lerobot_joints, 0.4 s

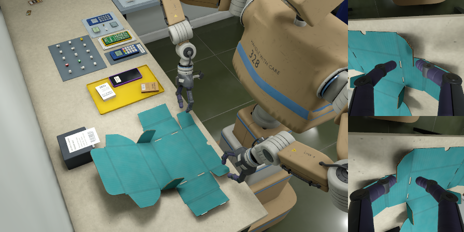R joints 97 44 -116 131 -45 -19 77, 323 -155 76, 19 39 -90, -7 92 39, 33, tips 0 -25 146, 0 25 147. L joints 101 44 -121 134 -42 -21 79, 316 165 75, 21 -38 -90, 3 92 -39, 33, tips 0 25 146, 0 -24 147. Torso joints 497. Base. Camera 747 568 1053, -29 -56 -78, -90 44 2
{"right_j1.pos": 97.4, "right_j2.pos": 43.6, "right_j3.pos": -116.1, "right_j4.pos": 131.4, "right_j5.pos": -45.0, "right_j6.pos": -18.6, "right_j7.pos": 76.5, "right_grip.pos": 26, "right_thumb_x.pos": 0.0, "right_thumb_y.pos": -25.1, "right_thumb_z.pos": 145.9, "right_index_x.pos": 0.0, "right_index_y.pos": 24.7, "right_index_z.pos": 146.6, "left_j1.pos": 100.6, "left_j2.pos": 44.4, "left_j3.pos": -121.5, "left_j4.pos": 133.9, "left_j5.pos": -41.8, "left_j6.pos": -21.0, "left_j7.pos": 78.8, "left_grip.pos": 26, "left_thumb_x.pos": 0.0, "left_thumb_y.pos": 24.8, "left_thumb_z.pos": 145.9, "left_index_x.pos": 0.0, "left_index_y.pos": -24.3, "left_index_z.pos": 146.5, "t1.pos": 496.7, "forward.pos": 0.0, "left.pos": 0.0, "turn_left.pos": 0.0}

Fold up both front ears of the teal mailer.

{"right_j1.pos": 90.8, "right_j2.pos": 47.4, "right_j3.pos": -115.5, "right_j4.pos": 116.8, "right_j5.pos": -37.8, "right_j6.pos": 1.6, "right_j7.pos": 63.2, "right_grip.pos": 26, "right_thumb_x.pos": 0.0, "right_thumb_y.pos": -24.6, "right_thumb_z.pos": 146.0, "right_index_x.pos": 0.0, "right_index_y.pos": 25.4, "right_index_z.pos": 146.5, "left_j1.pos": 93.8, "left_j2.pos": 49.1, "left_j3.pos": -121.0, "left_j4.pos": 119.7, "left_j5.pos": -34.0, "left_j6.pos": -0.3, "left_j7.pos": 64.9, "left_grip.pos": 26, "left_thumb_x.pos": 0.0, "left_thumb_y.pos": 24.2, "left_thumb_z.pos": 146.0, "left_index_x.pos": 0.0, "left_index_y.pos": -24.7, "left_index_z.pos": 146.4, "t1.pos": 496.7, "forward.pos": 0.0, "left.pos": 0.0, "turn_left.pos": 0.0}
